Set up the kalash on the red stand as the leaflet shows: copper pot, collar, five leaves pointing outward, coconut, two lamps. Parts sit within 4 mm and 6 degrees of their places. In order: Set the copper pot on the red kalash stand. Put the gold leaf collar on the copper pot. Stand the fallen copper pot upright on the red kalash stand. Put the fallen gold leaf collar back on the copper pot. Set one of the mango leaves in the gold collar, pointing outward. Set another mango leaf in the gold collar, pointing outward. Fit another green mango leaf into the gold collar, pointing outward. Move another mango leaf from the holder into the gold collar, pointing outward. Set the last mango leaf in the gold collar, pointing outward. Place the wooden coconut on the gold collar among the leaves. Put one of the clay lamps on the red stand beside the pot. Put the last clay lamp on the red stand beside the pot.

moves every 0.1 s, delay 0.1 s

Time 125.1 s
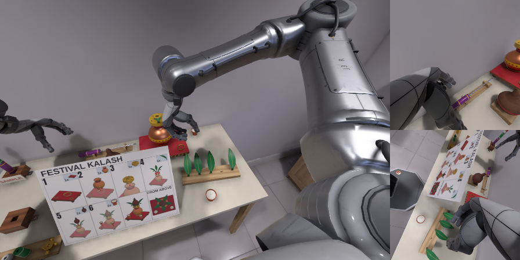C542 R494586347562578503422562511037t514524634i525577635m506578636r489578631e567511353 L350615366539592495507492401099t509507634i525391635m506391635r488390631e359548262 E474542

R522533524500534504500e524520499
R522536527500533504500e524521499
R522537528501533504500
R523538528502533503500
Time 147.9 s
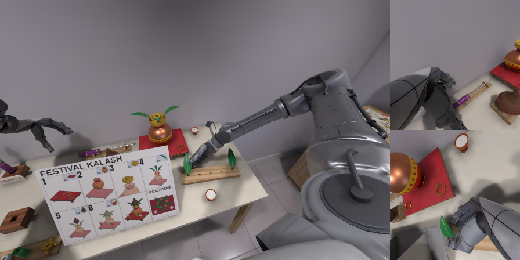C542 R492646361426533442495584554030t515528634i525574635m507574636r489575632e593548349 L350614366539592495507492401099t509507634i525391635m506391635r488390631e359548261 E474542

Rt501504500m500494500r500494500
Rt501503500i500495500m500494500r500494500
Ri499499499m500499499
Rt500506498i499497499m500497499
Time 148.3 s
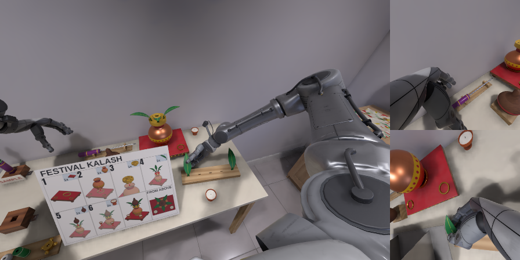C542 R490646361426533442496585553013t516535634i525566635m507565636r489565632e590548351 L350614366539592495507492401099t509507634i525391635m506391635r488390631e359548262 E474542

Rt500502500i500497500m500497500r500497500
Rt500503501m500496501r500495500
Rt500501501i500497500m500495500r500494500
Rt501504500i500496500m500494500r500494500
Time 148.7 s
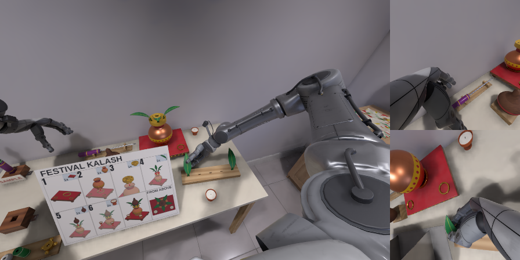C542 R490646361426533442496585553007t517539635i525563635m507561636r489561632e590548351 L350614366539592495507492401099t509507634i525391635m506391635r488390631e359548262 E474542

Rt501506500i500496501m500495500
Rt501503500i500496500
Rt500502499i500496500
Rt501507497i499497498m499496498r500498499
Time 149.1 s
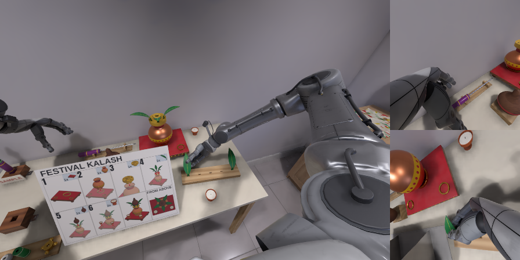C542 R490646361426533442496585553001t517540635i525558636m507557636r489557632e590548351 L350614366539592495507492401099t509507634i525391635m506391635r488390631e359548262 E474542

Rt501513495i499495497m499495497r500497499
Rt502517494i499495497
R500497498t502516495
R500487497501500500500t501515495m500495497r500497499
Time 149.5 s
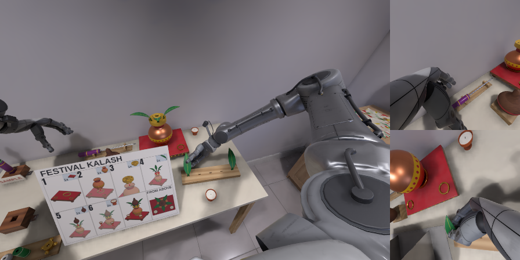C542 R490646361426533442496585553000t517542634i525558635m506557636r489556632e590548351 L350614366539592495507492401099t509507634i525391635m506391635r488390631e359548262 E474542

R499475498503501500500t501515495m500494497
R497464500504501499500t501514495r500496498
R493457504503502500500t501514495e502470497
R488453512502504500500t501514495e498473498
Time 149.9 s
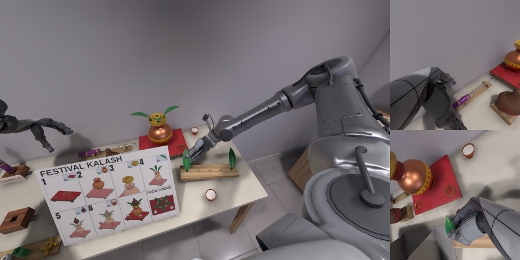C542 R489635362425536444497582557000t517542634i525558635m507557636r488556632e592540350 L350614366539592495507492401099t509507634i525391635m506391635r488390631e359548261 E474542

R483451519501506500500t501514495e496477499
R481451522500506500500t501514495m499492496r500498499e493479500
R481451523499506500500t501514495
R482451523499506500500t501513495
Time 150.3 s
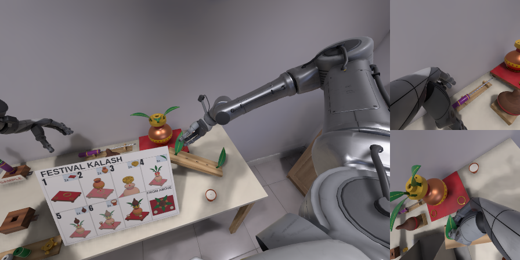C542 R482614371421536451501581558000t517543634i525558635m507559637r488556631e591529348 L350615366539592495507492401099t509507634i525391635m506391635r488390631e359548262 E474542

R482450523500506500500t500513495m499489494
R482450523500506500500t500512496
R482451523500506500500t500512496i499496499
R482452524500507500500t500512496e483483503
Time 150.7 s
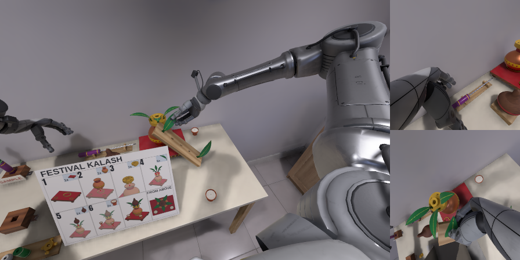C542 R474593382416536459507582557001t517543634i525557635m506562638r488553630e589521348 L350615366539592495507492401099t509507634i525391635m506391635r488390631e359548261 E474542

R481454527500507500500t500512496m500485493e479482504
R480465534500508500500t500512496m500486493
R480481542500510500500t500512496
R482502546500511499500t500512495
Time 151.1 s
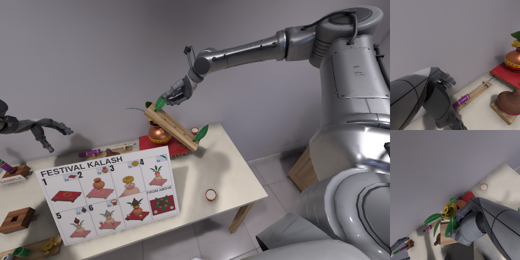C542 R465577396412536468513582556000t517543634i525557635m507561637r488553630e581515349 L350615366539592495507492401099t509507634i525391635m506391635r488390631e359548262 E474542

R485518545500511499500t500512496
R488525542500510500500t500512496
R491527535501508500500t500513496i499497499e469521513
R495526521501506500500t500513496e477517509
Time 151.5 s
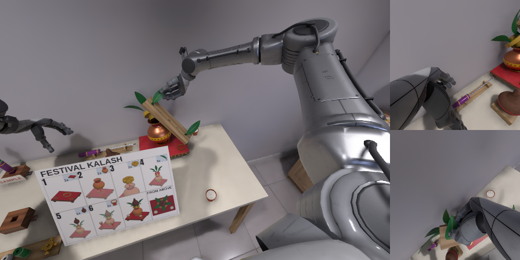C542 R458584416409536481521582553001t517542634i525558635m507560637r488553630e568520355 L350615366539592495507492401099t509507634i525391635m506391635r488390631e359548261 E474542

R499522509t500514496i499494498e486514506
R501514502t500515495m499489494e492508503
Rt500516494
R500502500t501517494
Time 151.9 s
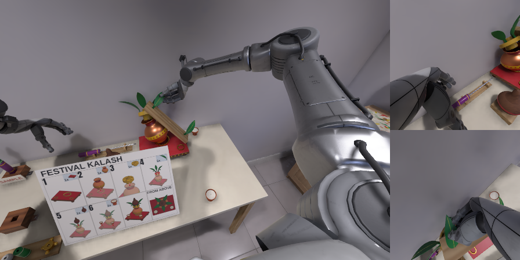C542 R457591420408535484522582553004t517539635i525560636m507559637r488553630e563525358 L350615366539592495507492401099t509507634i525391635m506391635r488390631e359548262 E474542

Rt501517494
Rt501517494
Rt501517494
Rt501517495
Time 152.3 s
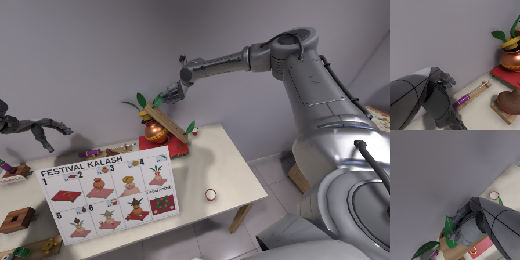C542 R457592420408535484522582553004t517539635i525560636m507559637r488553630e563525358 L350615366539592495507492401099t509507634i525391635m506391635r488390631e359548262 E474542

Rt501517495 Lt500499500i500501500
Rt501517494 L508499500499498499500t501496500i500505500m500504500r500503500
R500501500t501517494 L520500501497495497500t501495500i500506500m500507500r500507500
Rt501517494 L532500502496493495500t501495500i500505500m500505500r500510500
Rt501517495 L539500503495492493500t501495500i500505500m500505500r500505500
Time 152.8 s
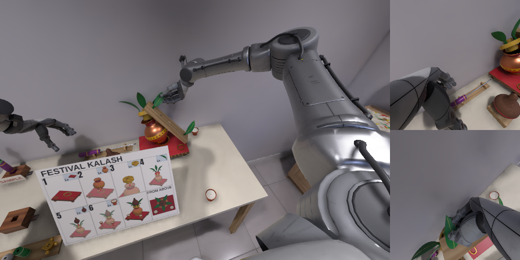C542 R457592420408535484522582553004t517539635i525560636m507559637r488553630e563525358 L356615367542591494511489401089t510502634i525397635m506396635r488395631e359547261 E474542

Rt501517495e495501501 L542500503495491493500t500497500i500502500m500501500r500504500e503490505
Rt501517495 L543501504495491492500t500486501i500508501m500505500e505489507
Rt501518495 L543501505495491492500t500498500i500501500m500501500
Rt501517495 L543503507496491492500t500494500i500504500m500502500
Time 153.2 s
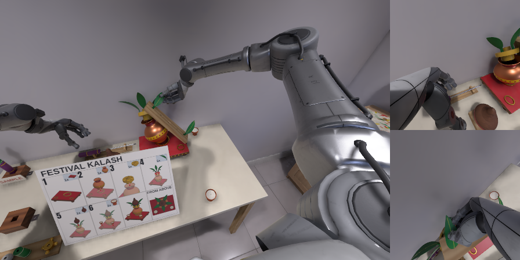C542 R457592420408535484522582553004t516539635i525560636m507559637r488553630e563525358 L374615368552585494523479405075t511493634i525403636m506401635r488401631e359542262 E474542

Rt501518495 L540504509496491492500t499505500i500498500
Rt501518494 L536506511496491491500
Rt501517494 L533507513497491492500i500498500e512503517
Rt502517494 L530507513498492493500e513501518
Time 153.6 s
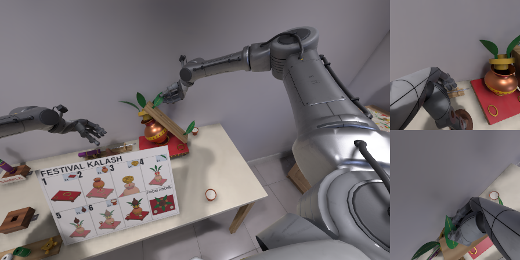C542 R457592420408535484522582553004t516539635i525560636m507559637r488553630e562525358 L391617373563577497532470410079t511496634i525402636m506401635r488401631e362541267 E474542

Rt502517495 L528507514498493493500e514504518
Rt502517495m499489494 L525508516498493493500
Rt502517495 L524509517499492493500
Rt502518495 L524510518499492493500
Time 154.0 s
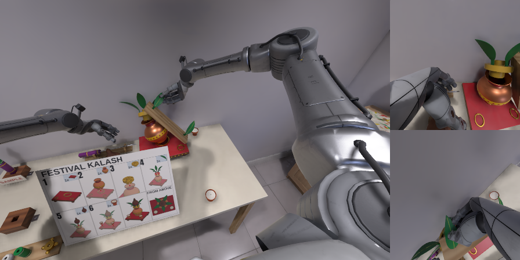C542 R457592420408535484522582553004t516538635i525560636m507558637r488553630e562525358 L403621380571570502538463415079t511497634i525402636m506401635r488401631e367542274 E474542

Rt502518495 L523510519499493494500
Rt502518495 L522510519499493494500
Rt502518494 L522510519500493493500e520513519
Rt502518494 L523510519500492493500e521513519
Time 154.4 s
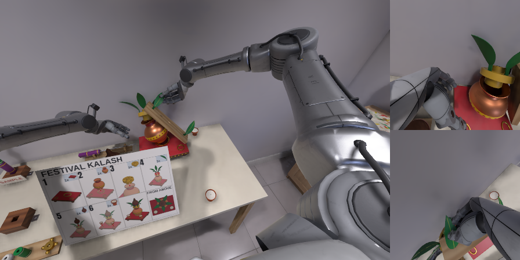C542 R457592420408535484522582553004t516539635i525560636m507559637r488553630e562525358 L413625389577563508543457420079t511497634i525402636m506401635r488401631e374547281 E474542

Rt502518494i498494498 L521509517500493494500e520513517
Rt502518494 L519508515500494495500e518515514
Rt502518494 L513505510500496496500e513513509
Rt502517494 L505502503
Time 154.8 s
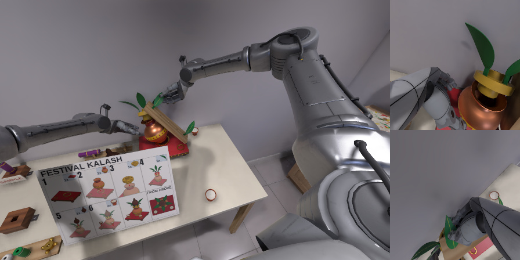C542 R457592420408535484522582553004t517539635i524560636m507559637r488553630e562525358 L422629397582556515546453425079t511497634i525402636m506401635r488401631e382551288 E474542

Rt502518494 L500500499500499500500
Rt502518494
Rt502517495
Rt502517495 L500499499
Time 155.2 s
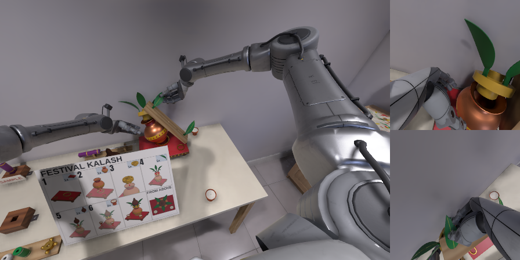C542 R457592420408535484522582553004t517539635i524560636m507559637r488553630e562525358 L423629398582555516547452425079t511497634i525402636m506401635r488401631e383552289 E474542

Rt502517495
Rt502518495
Rt502518494 L499499498
Rt502518494
Rt502518494
Rt502517494
Rt502517494
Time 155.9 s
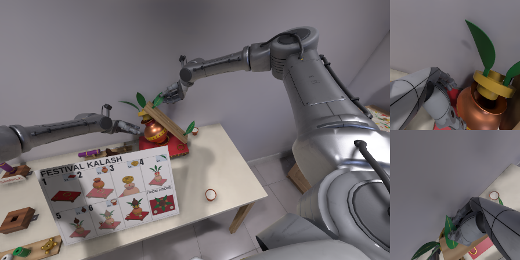C542 R457592420408535484522582553004t517539635i524560636m507559637r488553630e562525358 L422629398582555516547453425079t511497634i525402636m506401635r488401631e383552289 E474542

Rt502517495 L501500499
Rt502517495 L505503500
Rt502517495i500494498 L509505501
Rt502518494 L511506501501500500500
Rt502518494 L511506501
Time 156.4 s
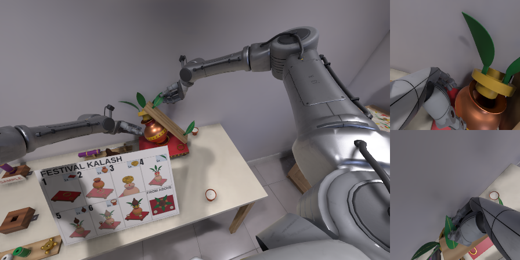C542 R457592420408535484522582553004t516539635i525560636m507559637r488553630e562525358 L425630398582555516547453425079t511497634i525402636m506401635r488401631e384553290 E474542

Rt502518494 L511507501
Rt502517495 L509506501
Rt502517495 L506503499
Rt502517495
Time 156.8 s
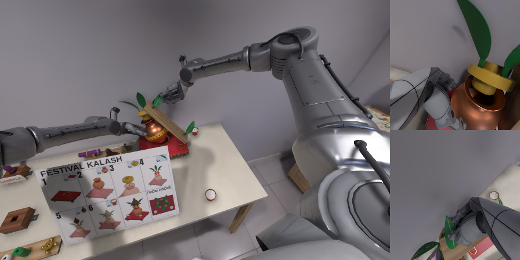C542 R457592420408535484522582553004t516539635i525560636m507559637r488553630e562525358 L429633399582555517547453425079t511497634i525402636m506401635r488401631e387554292 E474542

Rt502518494
hold
R500500499 L500499499
R501499498
R503499496
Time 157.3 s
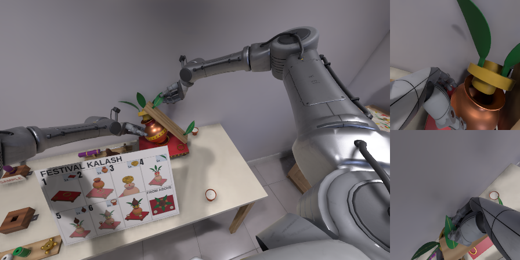C542 R457592420408535484522582553004t517539635i526560636m507559637r488553630e562525358 L429633399582555517547453425079t511497634i525402636m506401635r488401631e387554292 E474542

R504498495
R504497494
R504497493
R503497493
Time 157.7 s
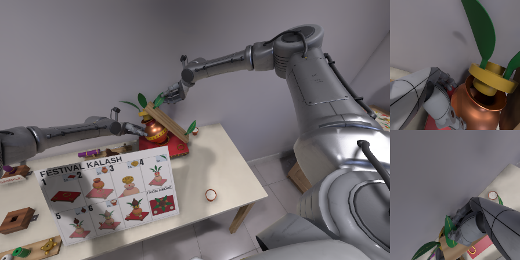C542 R459591419408536484522582553004t517540635i526560636m507559637r488553630e565523357 L429634399582555517547453425079t511497634i525402636m506401635r488401631e388554292 E474542

R503497494
R503496495
Rt502515495m499487492
R500498497
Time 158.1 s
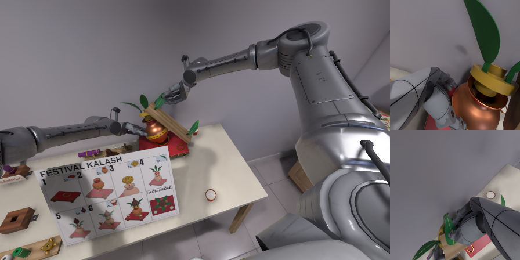C542 R460591417408536484523582553002t517540635i525558635m507560637r488553630e567522356 L429634399582555517547453425079t511497634i525402636m506401635r488401631e387554291 E474542

hold
hold
hold
hold
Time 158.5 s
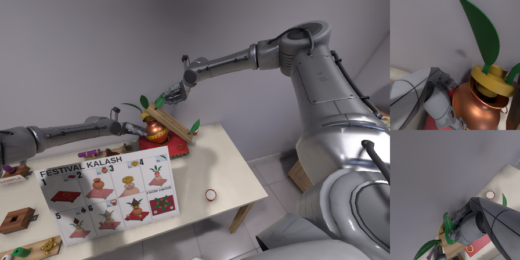C542 R460591416408536484523582553002t517541635i525558635m508560637r488553630e567522356 L429634399582555517547453425079t511497634i525402636m506401635r488401631e387554292 E474542

R499498497
hold
R499498498
R499498498
hold
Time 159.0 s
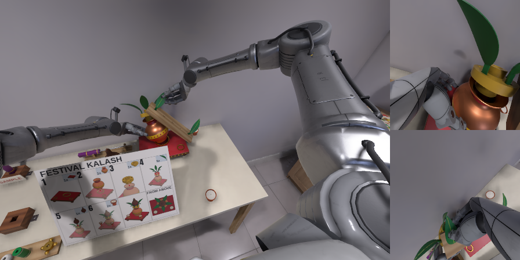C542 R460591416408536484523582553002t517541635i525558635m508560637r488553630e567522356 L429634399582555517547453425079t511497634i525402636m506401635r488401631e387554292 E474542

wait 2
R502498496
R504498494
R505497494
R505497493
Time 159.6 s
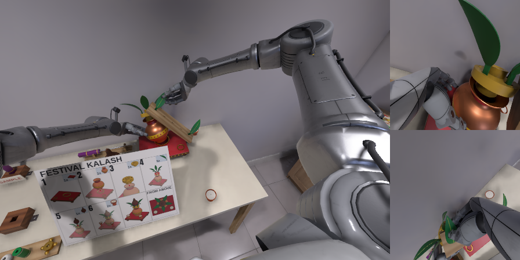C542 R461591415408536484523582553002t517541635i525558635m508560637r488553630e568521355 L429634399582555517547453425079t511497634i525402636m506401635r488401631e388554291 E474542

R505497493
R504498493
R504498493
R505498494i499498499
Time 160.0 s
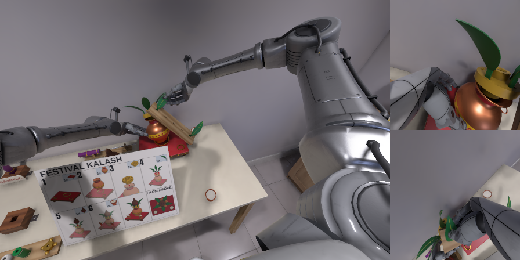C542 R463590413408536485523582553001t517541634i525557635m508560637r488553630e570520354 L429633399582555517547453425079t511497634i525402636m506401635r488401631e387554292 E474542

R505498494
R505497493
R504497493
R504497493
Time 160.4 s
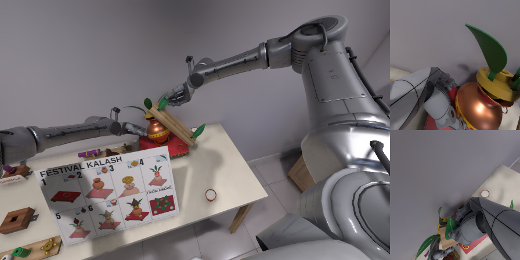C542 R465590411408536485523582553001t517542634i525558635m508561637r488553630e573519353 L429634399582555517547453425079t511497634i525402636m506401635r488401631e387554291 E474542

R505497493
R505498493
R504498493
R504498494
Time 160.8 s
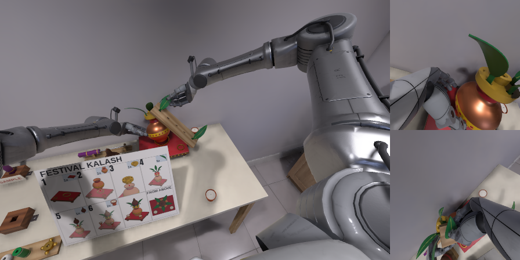C542 R468589409408536485523582553001t517542634i525558635m508561637r488553630e576518352 L429634399582555517547453425079t511497634i525402636m506401635r488401631e387554291 E474542

R503498495
hold
hold
hold
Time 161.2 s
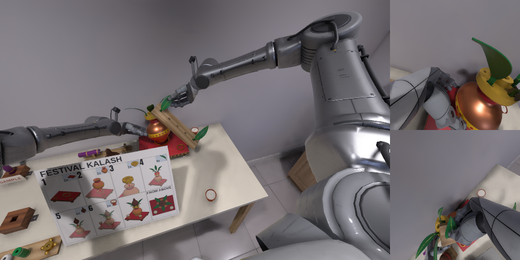C542 R469589408408536485523582553001t517542634i525558635m508561637r488553630e577518352 L429634399582555517547453425079t511497634i525402636m506401635r488401631e387554292 E474542

hold
hold
hold
R503499496e497499501
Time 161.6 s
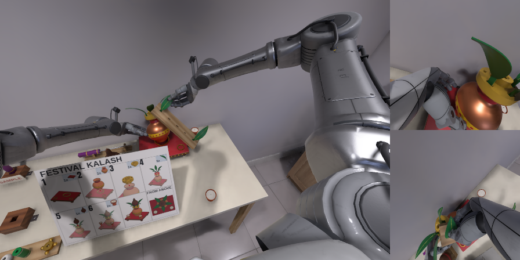C542 R469589408408536485523582553001t517542634i525558635m508561637r488553630e577518351 L429634399582555517547453425079t511497634i525402636m506401635r488401631e387554291 E474542

R505500494
R506499493
R506500493
R506500494
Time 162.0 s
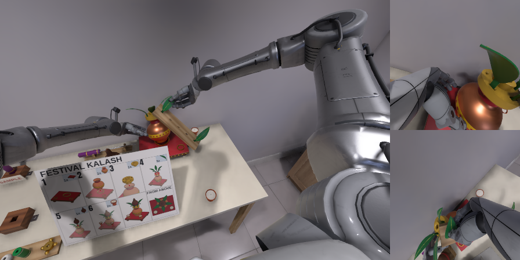C542 R471590406408536485523582553001t517542634i525558635m508561637r488553630e578517351 L429634399582555517547453425079t511497634i525402636m506401635r488401631e387554292 E474542

R506500494
R506500493
R506500493
R506499494
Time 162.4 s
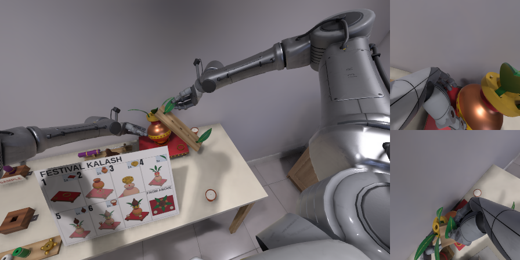C542 R474591405408536485523582553001t517542634i525558635m508561637r488553630e581516349 L429634399582555517547453425079t511497634i525402636m506401635r488401631e387554291 E474542

R506500494
R507500493
R507500493
R506500494
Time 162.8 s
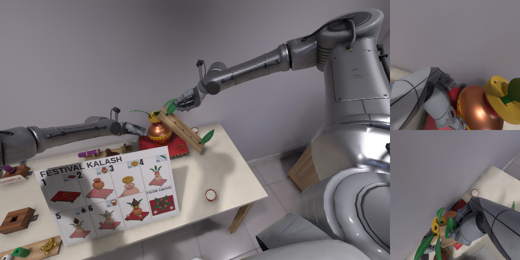C542 R477591403408536485523582553001t517542634i525558635m508561637r488553630e584516348 L429634399582555517547453425079t511497634i525402636m506401635r488401631e387554292 E474542

R506500494
R506500493
R506500493
R506500494
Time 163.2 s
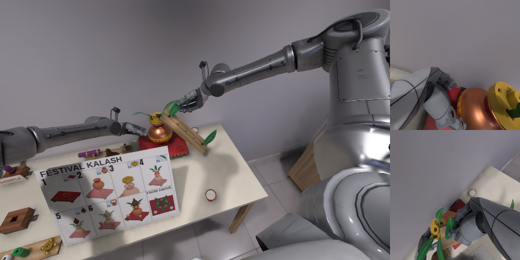C542 R480592401408536485523582553001t517542634i525558635m508561637r488553630e587516347 L429634399582555517547453425079t511497634i525402636m506401635r488401631e387554292 E474542

R506499494
R503499495
hold
hold
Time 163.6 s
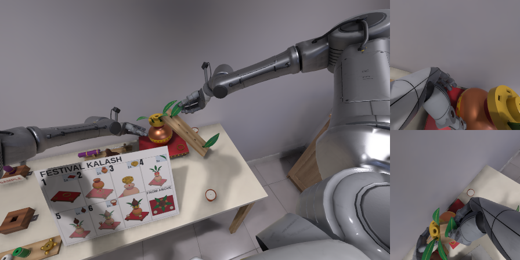C542 R482592399408536485523582553001t517542634i525558635m508561637r488553630e589516346 L429634399582555517547453425079t511497634i525402636m506401635r488401631e387554292 E474542

hold
hold
hold
hold
